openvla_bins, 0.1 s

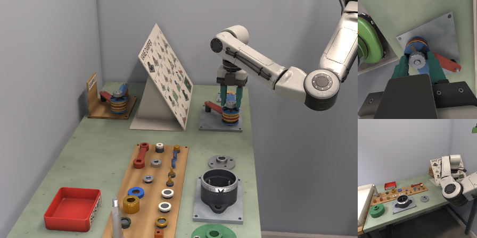R 177 -57 1614, 0 90 43, -95 -14 28, 41. Base. Camera 1603, 0 -90 -44

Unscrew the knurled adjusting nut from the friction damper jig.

128 128 128 128 168 148 111 128 128 128
